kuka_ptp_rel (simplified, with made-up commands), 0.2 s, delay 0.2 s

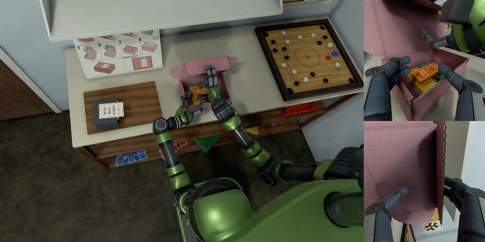R joints -31 9 105 -29 -63 32, 676 -5 945, 99 -1 14, -14 0 99, 60, tips 0 -38 145, 12 39 147, -12 39 147. L joints 7 3 92 87 -89 6, 596 68 855, 74 -67 -4, -67 -74 -2, 52, tips 0 35 145, 12 -34 146, -12 -34 147. Torso joints 505. Base. Camera 110 354 1900, 34 -17 -93, -24 -97 9

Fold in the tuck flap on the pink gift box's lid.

R: PTP_REL {A1 -0.67, A2 -0.58, A3 1.89, A4 -0.31, A5 -1.44, A6 0.01}
R: GRIP(42.9)
R: SET_index({index_x 0.0, index_y -1.0, index_z -0.8})
L: GRIP(52.9)
